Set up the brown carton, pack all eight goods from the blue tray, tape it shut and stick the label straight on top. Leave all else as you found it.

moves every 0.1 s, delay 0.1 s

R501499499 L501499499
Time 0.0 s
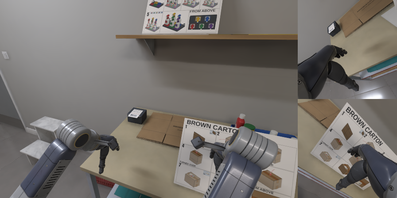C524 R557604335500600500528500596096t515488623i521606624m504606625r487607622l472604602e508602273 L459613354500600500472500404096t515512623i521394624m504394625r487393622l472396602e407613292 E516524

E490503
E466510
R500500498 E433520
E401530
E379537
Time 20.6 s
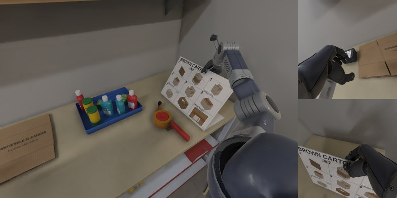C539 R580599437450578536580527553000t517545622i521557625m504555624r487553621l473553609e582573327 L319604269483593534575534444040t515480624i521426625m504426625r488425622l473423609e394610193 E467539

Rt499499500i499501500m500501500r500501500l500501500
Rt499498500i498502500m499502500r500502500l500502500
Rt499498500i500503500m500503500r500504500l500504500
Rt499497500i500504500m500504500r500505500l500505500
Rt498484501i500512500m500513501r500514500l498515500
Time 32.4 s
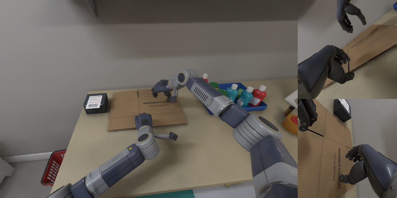C538 R518620405511593536409495540057t515511625i521583625m504583625r487583622l473586609e578582313 L497634367495588547509547412036t515478625i521428626m504427625r488427622l473425609e436622279 E494539

hold
R497518501 L495508508
R495537503500499500500 L492515515500499500500
R494546505 L493512511
R495542504 L498505504
R497529501e489509500 L499505504
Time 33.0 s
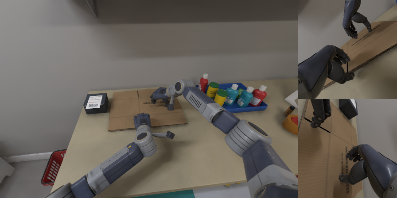C538 R516635407510593536408495540057t515511625i521583625m504583625r487583622l473586609e573588313 L495639371494588547510547412036t515478625i521428626m504427625r488427622l473425609e436621280 E494539

R499514499 L499507507
R500507499 L499506508
R499508498 L498503508
R500507498 L498500509501500500500
L498500510
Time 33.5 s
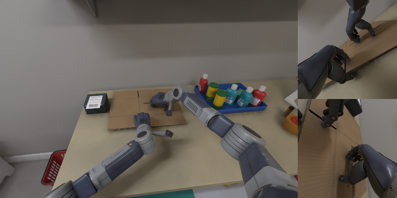C538 R515642408510592537408494540057t514510625i520582625m504583625r487583622l473586609e570591313 L494642376494588547510547412035t515478624i521428626m504427625r488427622l473425609e436621282 E494539

R500507499t501500500i502500501 L499500507501500500500t499501500
hold
Lt500497500
Ri502501500 L498502501
Rt502501500 Lt501496500
Ri503502500 Lt501495499
hold
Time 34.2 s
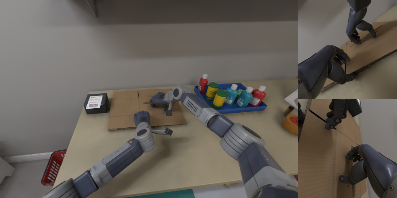C538 R515642409510592537408494540057t514510624i520582625m504583625r487583622l473586609e570592314 L494641378495588548510548413039t514481625i521428626m504427625r488427622l473425609e437620283 E494539

Lt501494499
Rt502501500
R500507498499499499500 Lt501494500
hold
Lt501493500
Rt501501500
hold
Lt502493499
Rt501501500
Lt502493499
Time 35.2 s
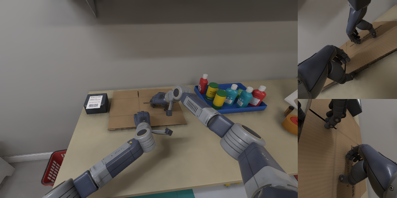C538 R516642409510592537408494540057t515511624i521583625m504583625r487583622l473586609e570591314 L494642378495588548510548413037t515479625i521428626m504427625r488427622l473425609e437620283 E494539

hold
Ri503501500 Lt502493499
hold
hold
Lt502493499
hold
Rt501501501i502500501
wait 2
L499498501505500500500
Rt501501500 L499496501509500501500
L499494500511500501500
